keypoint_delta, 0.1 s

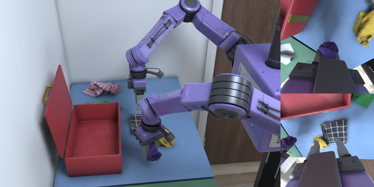R -15 759 1018, 2 99 -17, -11 17 98, 56. L 19 823 800, -4 100 -3, 83 5 56, 26. Base. Camera 890, -1 57 82, 100 2 0

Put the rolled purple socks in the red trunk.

R500500500 L488464504486501490489496503 B500500500
